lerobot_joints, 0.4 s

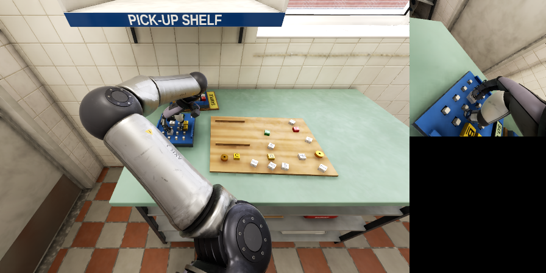R joints 122 6 -80 100 89 -92 -125, 369 -453 52, -3 -1 -100, 92 38 -3, 30, tips 12 18 104, 20 60 105, 5 60 105, -8 34 55. Torso joints 587. Base. Head -67 45. Camera 82 -76 463, 28 -65 -70, -92 -39 0
{"j1.pos": 122.3, "j2.pos": 5.5, "j3.pos": -79.7, "j4.pos": 100.3, "j5.pos": 89.0, "j6.pos": -92.2, "j7.pos": -124.7, "grip.pos": 37, "thumb_x.pos": 12.2, "thumb_y.pos": 17.9, "thumb_z.pos": 104.0, "index_x.pos": 20.0, "index_y.pos": 60.3, "index_z.pos": 104.8, "middle_x.pos": 5.2, "middle_y.pos": 60.2, "middle_z.pos": 104.7, "ring_x.pos": -8.2, "ring_y.pos": 33.6, "ring_z.pos": 55.4, "t1.pos": 587.3, "forward.pos": 0.0, "left.pos": 0.0, "turn_left.pos": 0.0, "pan.pos": -66.9, "tilt.pos": 44.6}

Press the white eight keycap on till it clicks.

{"j1.pos": 120.9, "j2.pos": 6.9, "j3.pos": -77.4, "j4.pos": 100.2, "j5.pos": 90.1, "j6.pos": -90.2, "j7.pos": -126.0, "grip.pos": 39, "thumb_x.pos": 11.9, "thumb_y.pos": 18.1, "thumb_z.pos": 104.1, "index_x.pos": 19.8, "index_y.pos": 61.7, "index_z.pos": 106.2, "middle_x.pos": 5.1, "middle_y.pos": 61.9, "middle_z.pos": 105.4, "ring_x.pos": -8.2, "ring_y.pos": 33.6, "ring_z.pos": 55.5, "t1.pos": 586.5, "forward.pos": 0.0, "left.pos": 0.0, "turn_left.pos": 0.0, "pan.pos": -66.9, "tilt.pos": 44.6}
